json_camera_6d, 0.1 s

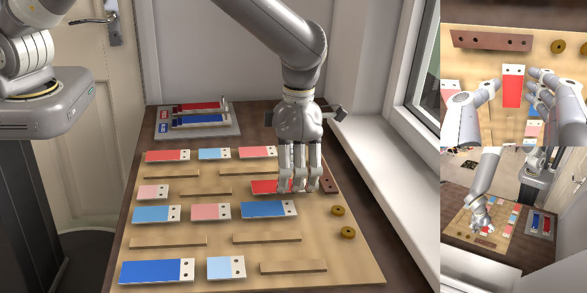R 156 61 883, 2 87 49, 5 49 -87, 52, tips 0 -38 176, 30 37 178, 0 37 178, -30 37 178. Camera 548, -2 -87 -50
{"arm": {"position": [0.156, 0.061, 0.883], "rotation": [0.999, -0.040, 0.033, 0.049, 0.485, -0.873], "gripper": 0.052, "thumb": [0.000, -0.038, 0.176], "index": [0.030, 0.037, 0.178], "middle": [0.000, 0.037, 0.178], "ring": [-0.030, 0.037, 0.178]}}

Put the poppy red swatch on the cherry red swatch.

{"arm": {"position": [0.155, 0.069, 0.889], "rotation": [0.999, -0.036, 0.026, 0.040, 0.486, -0.873], "gripper": 0.052, "thumb": [0.000, -0.038, 0.176], "index": [0.030, 0.037, 0.178], "middle": [0.000, 0.036, 0.178], "ring": [-0.030, 0.037, 0.178]}}
